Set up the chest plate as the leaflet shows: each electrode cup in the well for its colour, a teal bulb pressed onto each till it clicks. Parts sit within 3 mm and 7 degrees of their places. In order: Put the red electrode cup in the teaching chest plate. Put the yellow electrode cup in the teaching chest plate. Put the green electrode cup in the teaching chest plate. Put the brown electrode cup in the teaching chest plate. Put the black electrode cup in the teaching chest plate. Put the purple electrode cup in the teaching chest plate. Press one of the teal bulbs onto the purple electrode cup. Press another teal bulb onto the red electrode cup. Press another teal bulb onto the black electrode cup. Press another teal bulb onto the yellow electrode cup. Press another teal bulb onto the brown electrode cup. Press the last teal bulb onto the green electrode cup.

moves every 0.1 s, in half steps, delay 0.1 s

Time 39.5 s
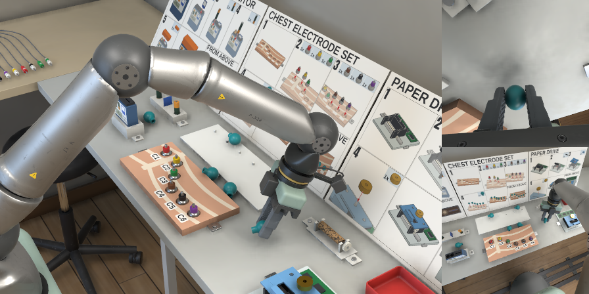C533 R514711499464593498505499400024e456614488

R461482521496532450500
R463484520494530451500
R467486518490530453500
R469488515489528458500
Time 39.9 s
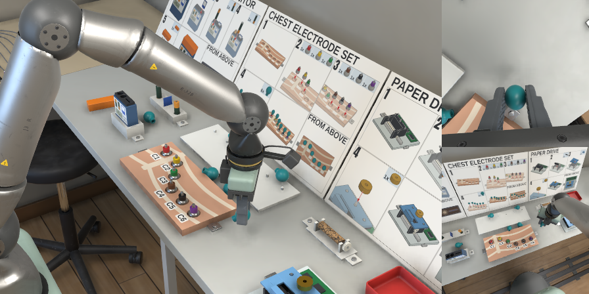C533 R506707504502600500480500402024e431598487

R472490515490524465500
R477490512488522470500
R479490512487520473500
R478492510488520474500
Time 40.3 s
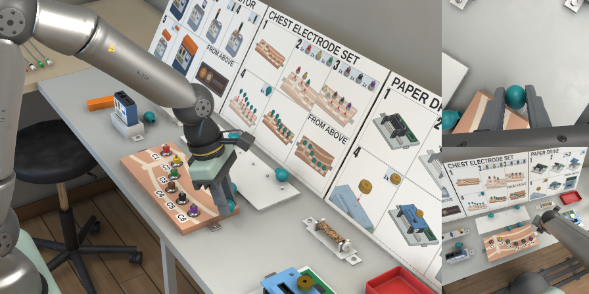C533 R499705507529595488462500408024e416593487

R476492511488520474500
R475492513485520472500
R471490514481522469500
R464490517478526469500
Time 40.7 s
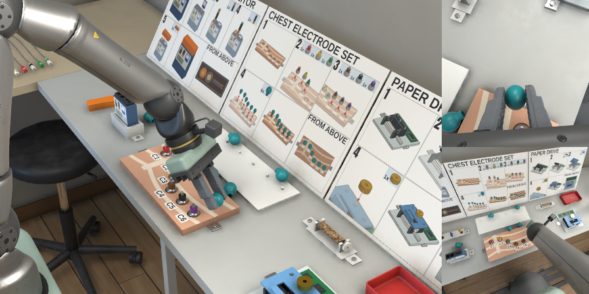C533 R494703510545586473448500414024e410593489

R457488521475528466500
R460494519477524471500
R471504514485516481500
R485508506490510490500
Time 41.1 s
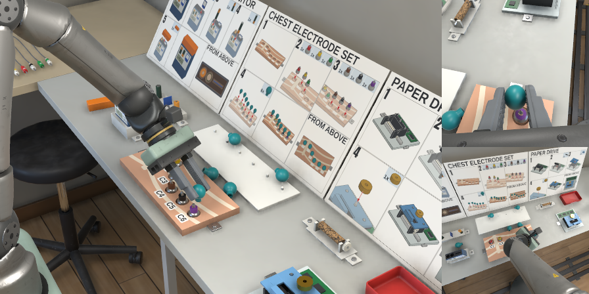C533 R485701514555567451433500426024e408595501

hold
hold
hold
hold
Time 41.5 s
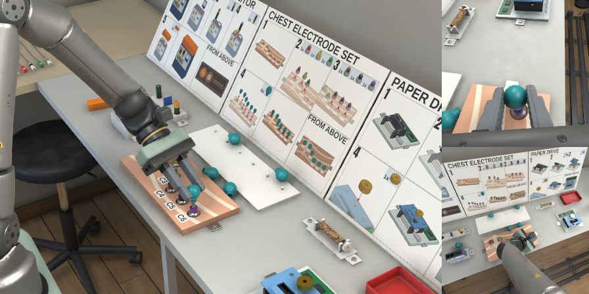C533 R483702515556562445430500429027e408597506

R498506501503500501490
R497512499
R499514498
R500516500
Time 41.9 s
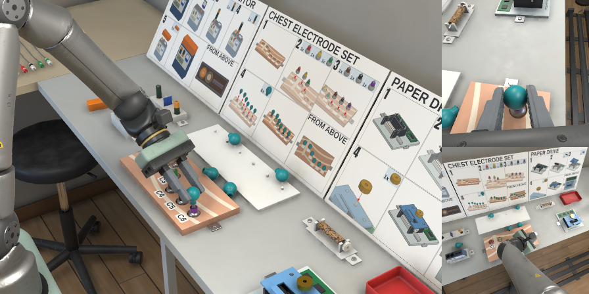C533 R483703515556563446430501429027e408597506

R500516500
R500516500
R500514500
R500516500
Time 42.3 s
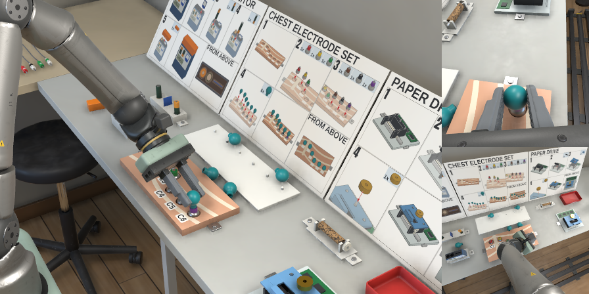C533 R483705515556562445430501429027e408598508

hold
R500514500
R500504500
R500494500
R500490500
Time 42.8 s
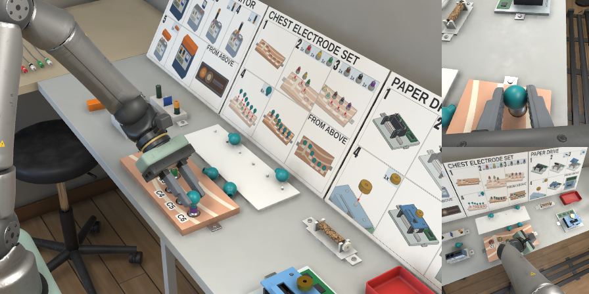C533 R483705515556562446430501429027e408599508

hold
hold
hold
R500490500
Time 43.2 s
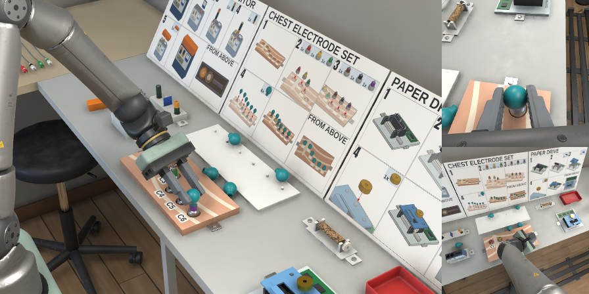C533 R483704515556563446430501429027e408598507

R500482500
R500486500
hold
hold
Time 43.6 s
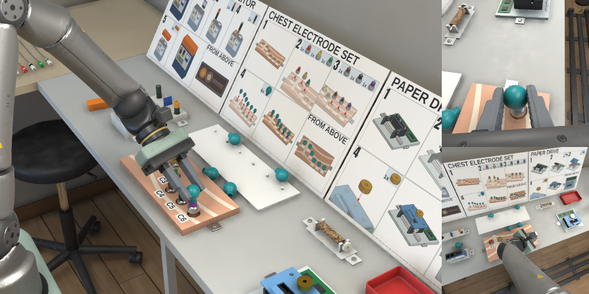C533 R483702515556563446430501429027e407597505

hold
R500508500
R499516498
R499518498
R500516500
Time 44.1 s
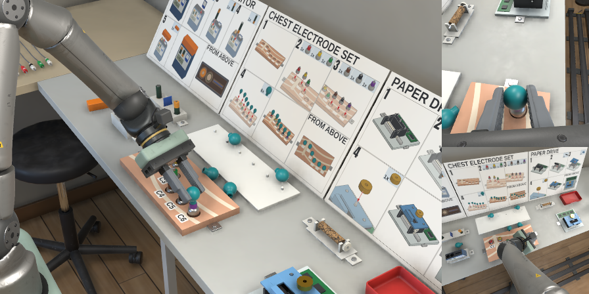C533 R483703515556563446430501429027e408597506

R500512500
R500504500
hold
hold
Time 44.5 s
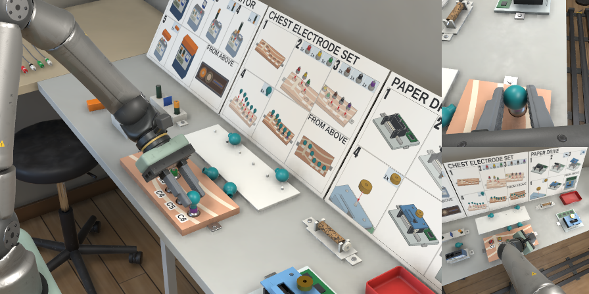C533 R483705515556563446430501429027e408598508

R500502500500500500510
hold
hold
hold
R496490502503498501500
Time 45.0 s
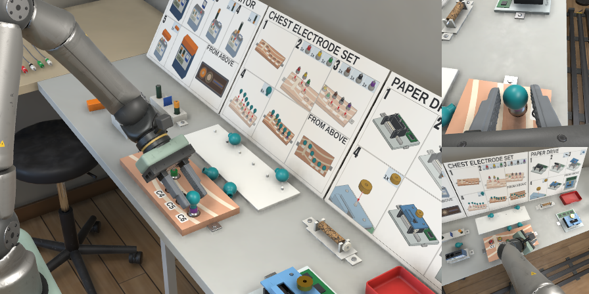C533 R483706515556562446430501428037e408598508

R491476509
R483470532503488505500
R477474563508470511500
R473478581512458518500
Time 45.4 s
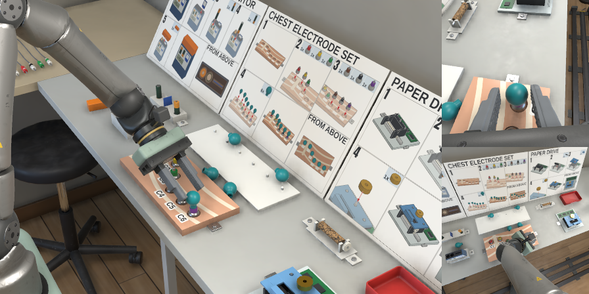C533 R481702518557565450433501425037e406596503

R474484585512454521500
R474488585512452523500
R473490581510450526500
R476492577507448526500
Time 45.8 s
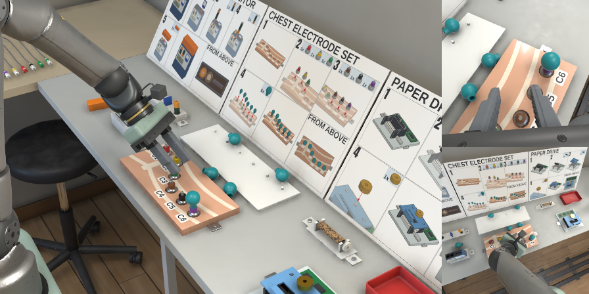C533 R475698537559577477463501407037e403593493

R478494573505448527500
R478494569503450526500
R481494565500454525500
R479494562497454524500
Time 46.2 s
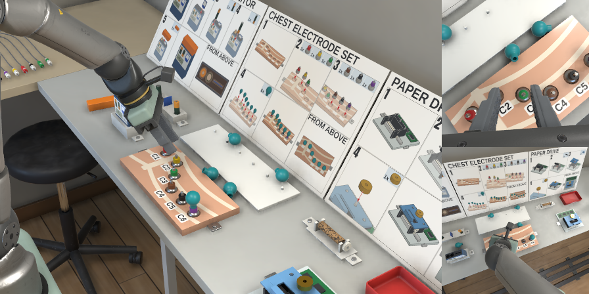C533 R470696553547588501501500400037e403592490

R480494559495454523500
R478494560493452524500
R479494562491450525500
R478494564487448526500
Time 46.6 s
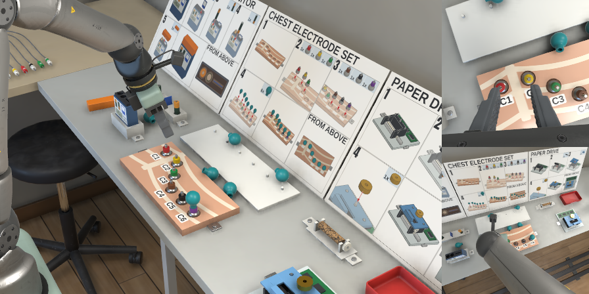C533 R465694567527596511536500407037e407593494

R477494567485446522500
R476492565484446520500
R478492564481448519500
R479494566477448517500
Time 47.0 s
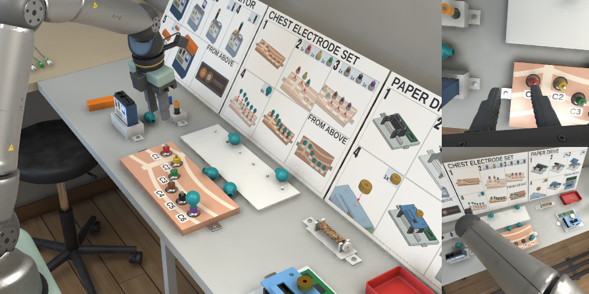C533 R460692581506600506570500429037e416599505

R477494567476448515500
R476496568477450512500
R478500569477450508500
R478512572476450506500
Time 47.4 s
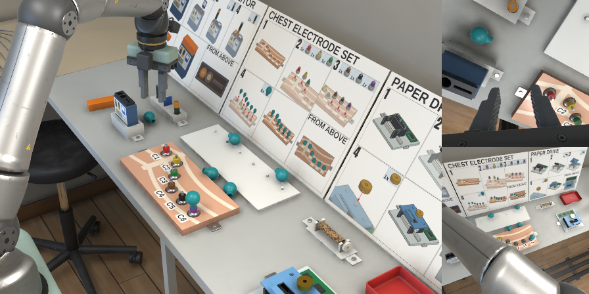C533 R455691597495599488592500462037e424611523

R478526572475450504500
R482546562475452500500
R486566546476456497500
R490568528480464497500
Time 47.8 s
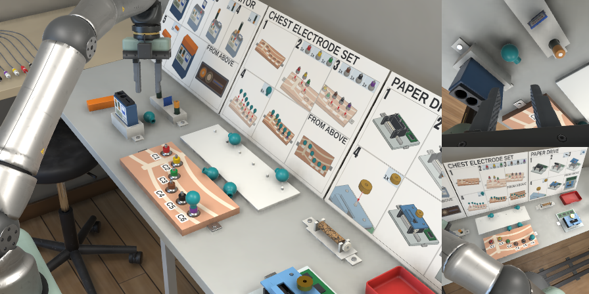C533 R451696612499595468600500500037e425633544

R496554514487476498500
R501530502495486498500
hold
R500502500
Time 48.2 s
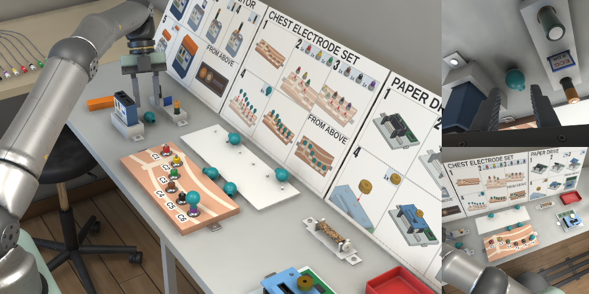C533 R450708615508591459598501520037e423646552

hold
hold
R500518496
R501536493
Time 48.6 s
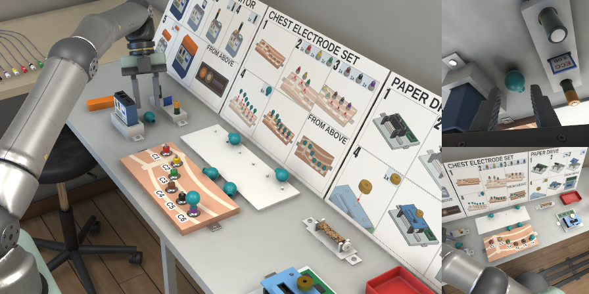C533 R450709615508591459598500520037e422646552

R501534493
R501526493
R501514497
R500504500
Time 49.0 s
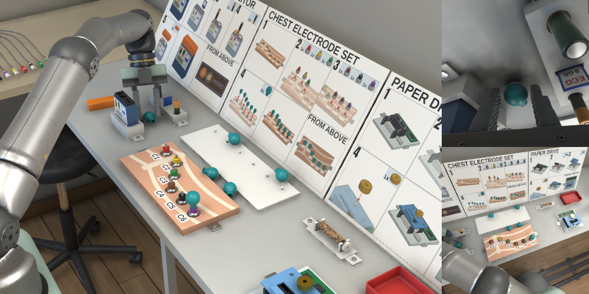C533 R450715614508591459598500520037e423645552

hold
hold
R500500500500498500485
hold
hold
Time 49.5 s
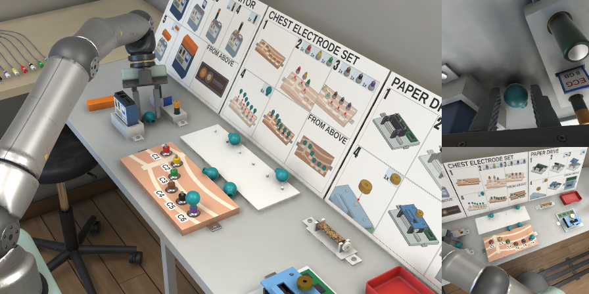C533 R450716614508591459598500521029e423645552

hold
R500498500
R502484499505498502500
R503468496515494506500
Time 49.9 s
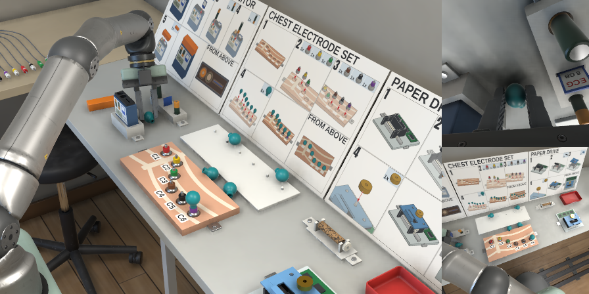C533 R450716614509591459598500521025e423645552

R507452483529490516500
R511446469541484525500
R515452456549482530500
R514466451550482534500
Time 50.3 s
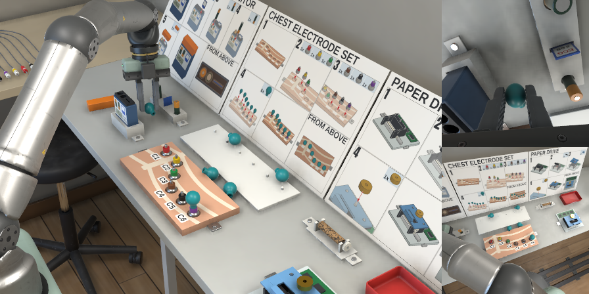C533 R451706610501598479595506530025e428626538

R517476447550484537500
R518482445549486539500
R519490444545486541500
R518494442545488544500
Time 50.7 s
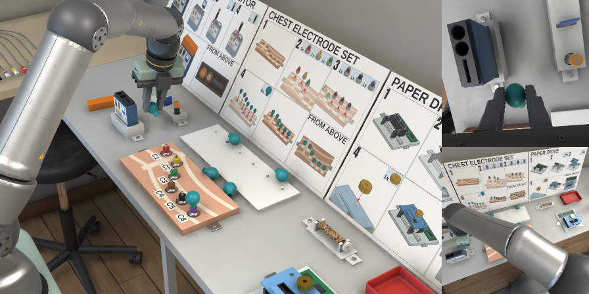C533 R455700599475595515588516545025e438611512

R519496439542490548500
R522494436540490549500
R523496433538492550500
R524498432533496548500
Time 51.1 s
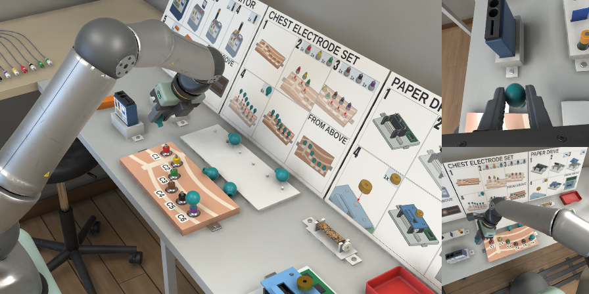C533 R459699585443572540576527559025e454613492

R520506448524496535500
R512514468514498522500
R503512485
hold
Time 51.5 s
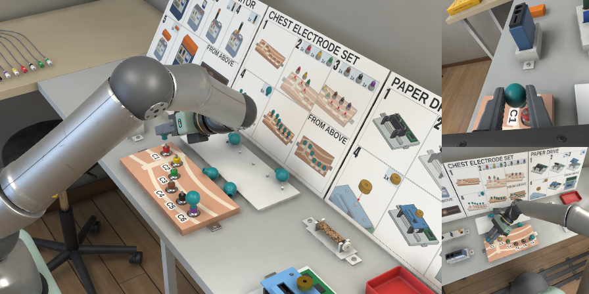C533 R462700574426546549566534567026e467623479

hold
hold
R503506501498500501490
R503514501
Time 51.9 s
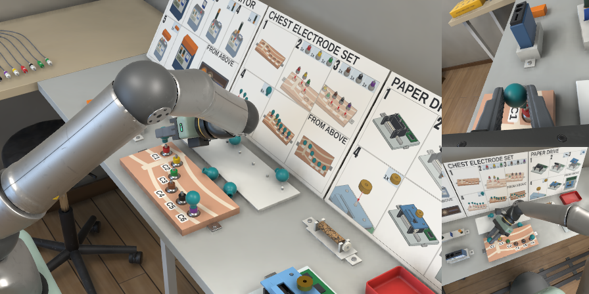C533 R463701573426545550566534567027e468624479

R502516499
R502516499
R500516500
R500514500
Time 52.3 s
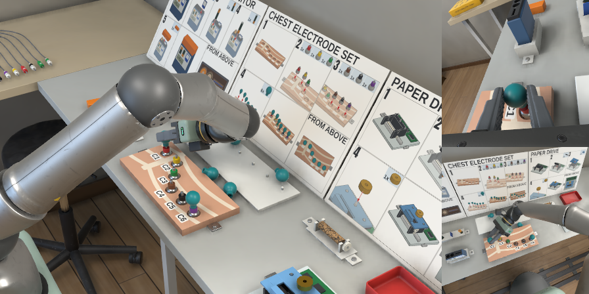C533 R463704573426545549566535567027e469626480

R500514500
R500516500
hold
hold
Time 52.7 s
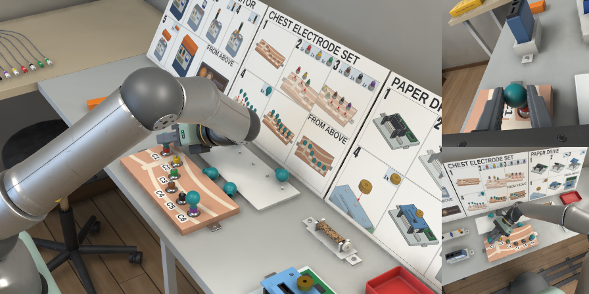C533 R463705573425544550565535567027e470627479

R500504500
R500494500
R500492500
hold
hold
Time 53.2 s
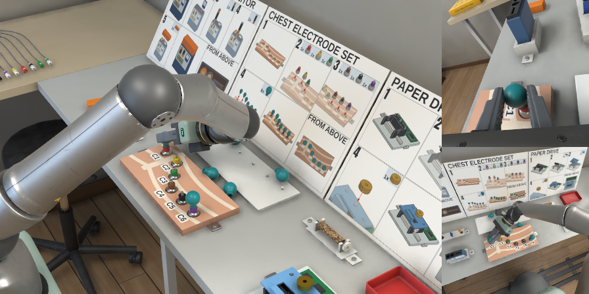C533 R463704573426546549566535567027e469626479

hold
R500504500
R501508502
hold
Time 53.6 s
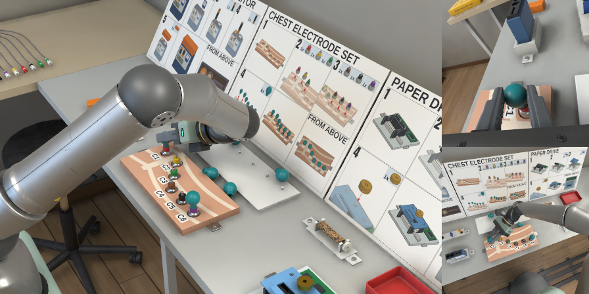C533 R463704573426545549566535567027e469626479

hold
hold
R502502499500500500510
hold
hold
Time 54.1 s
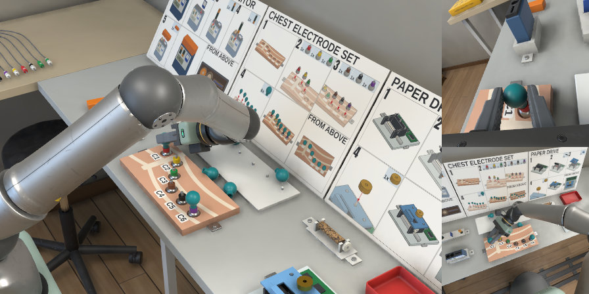C533 R463705573426545549565535567037e470627480

hold
R504492498
R511478494499504498500
R524476489496516493500
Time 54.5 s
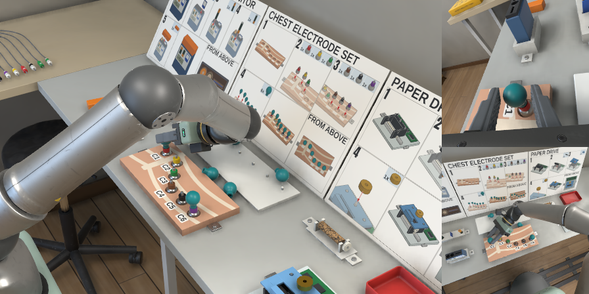C533 R464704572426546549566535566037e469626480

R541484482490534485500
R549492480483546482500
R549498480479552482500
R549502482477554483500
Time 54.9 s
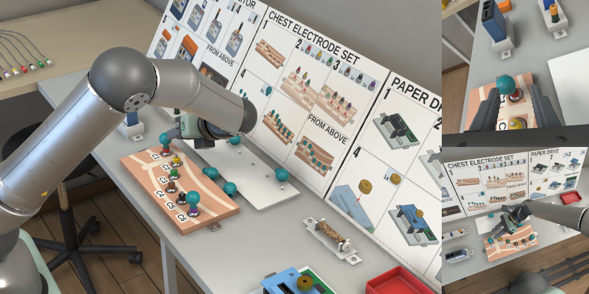C533 R473700569447558562585532542037e460616474

R545502482476554486500
R543502483474554489500
R540502485472554495500
R537504484473554497500
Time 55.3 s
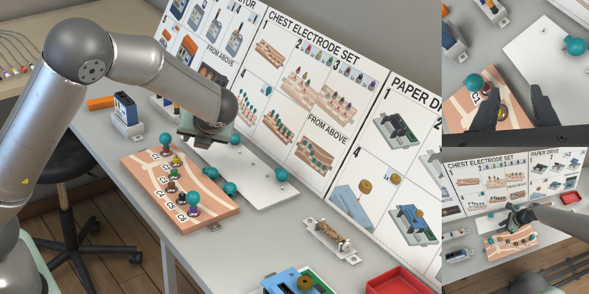C533 R483701565481574564596527497037e445604474

R537504484472552499500
R535504485471552502500
R534502486473550505500
R531502485476550506500
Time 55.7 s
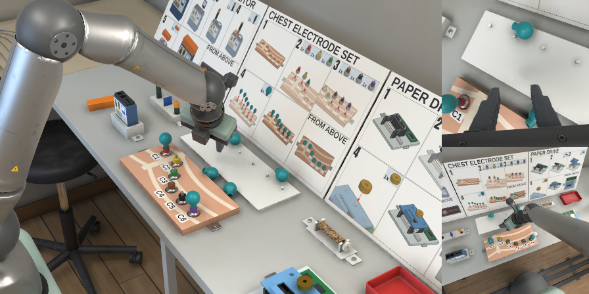C533 R491702561504586550586523454037e434599482

R531504485476550511500
R529504486477552512500
R534504486477554517500
R531502485479554520500
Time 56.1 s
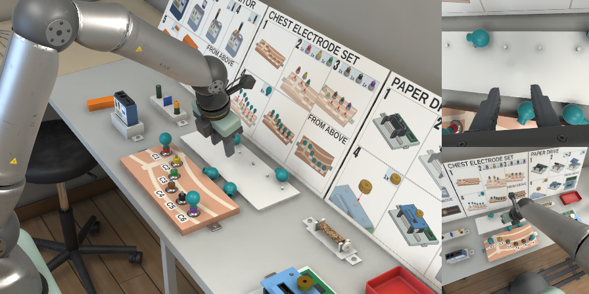C533 R498702558512594531559519421037e430599491

R531504485482554521500
R531504485485554522500
R532504487487556523500
R532504487491556525500
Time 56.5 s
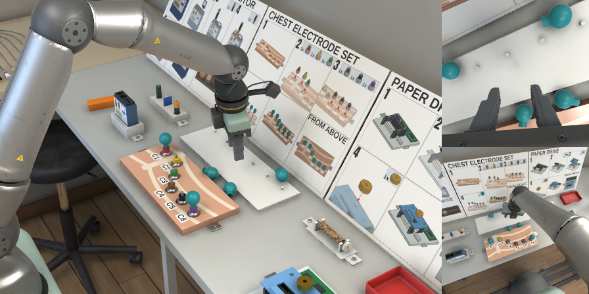C533 R505703555504599515518514403037e435603500

R531502485494554526500
R533504484497554527500
R532502487501554527500
R534504486503554526500
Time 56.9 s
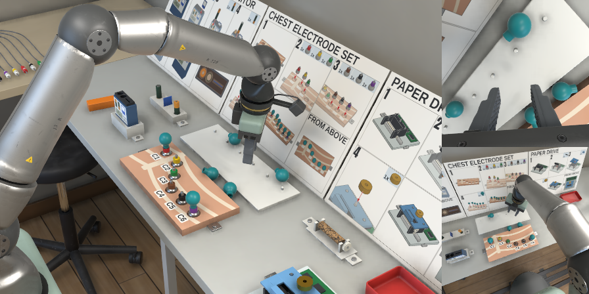C533 R512703551489599512473509404037e443610504

R535504485506554524500
R536504487509554525500
R538504486511554524500
R540506485514554522500
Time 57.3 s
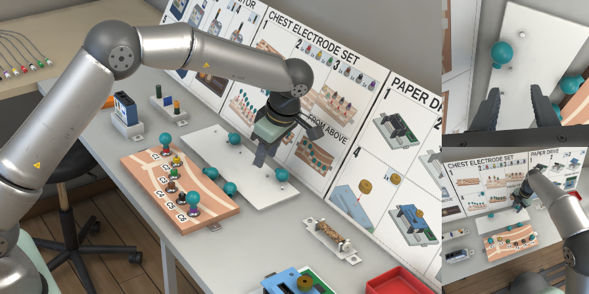C533 R520704548478594524435504424037e453617504

R541508484517552518500
R536510487515544515500
R526510493510530510500
R516508496506518506500
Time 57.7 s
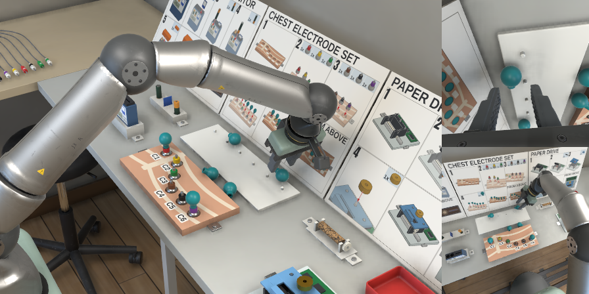C533 R528706545477588543412500453037e460621499

hold
hold
hold
R496518505
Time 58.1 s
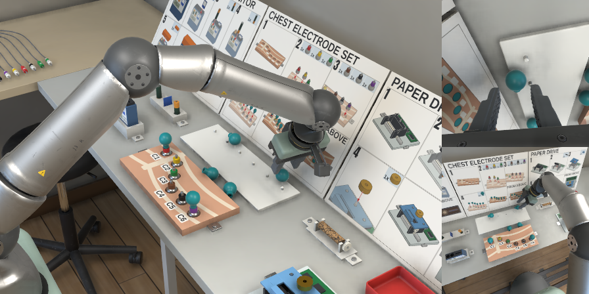C533 R530707545478587545409499458037e461622498

R493534508
R493536508
R496528505
R496514502
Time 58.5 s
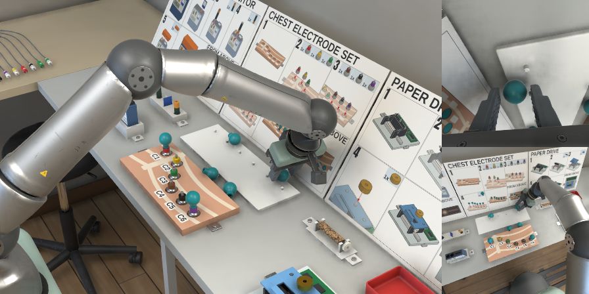C533 R529713546478587545410499457037e462624499

R498504501502502499500
hold
R500500500500500500500
R500500500500500500484
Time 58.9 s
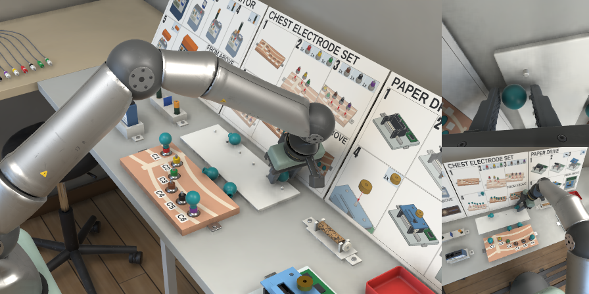C533 R528714546479586546409500458037e462624498

hold
hold
hold
R500498500497500499500
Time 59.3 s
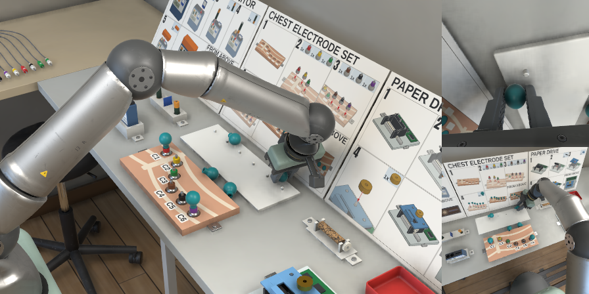C533 R528714546479586546409500458024e462624498

R495488498495502498500
R483480493488502495500
R464478483475506488500
R445476478464512483500
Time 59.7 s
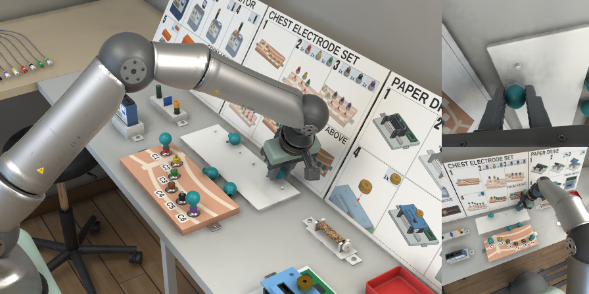C533 R526711545482590540408500460024e459621499

R437478473455514481500
R439482472449514482500
R440486474447514483500
R441486475446516484500
